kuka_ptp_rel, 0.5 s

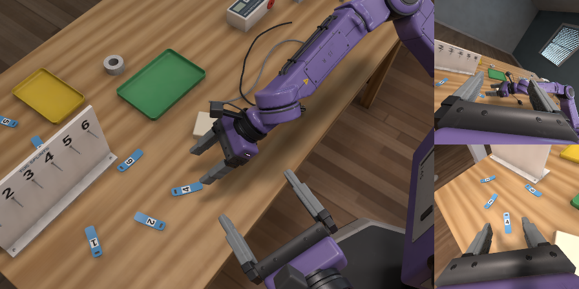R joints 129 13 63 92 83 45 38, 582 92 886, 58 43 -69, 58 -81 -1, 64. L joints 153 92 76 120 110 58 -2, 434 261 1142, 70 -70 -12, -64 -69 34, 94. Torso joints 506. Base. Camera 412 506 1669, 17 -51 -85, -95 -31 0

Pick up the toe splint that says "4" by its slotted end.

R: PTP_REL {A1 -1.45, A2 -3.15, A3 -0.12, A4 -4.06, A5 0.65, A6 1.34, A7 -1.33}
L: PTP_REL {A1 -0.03, A2 0.03, A3 -0.03, A4 -0.04, A5 0.04, A6 0.00, A7 -0.09}
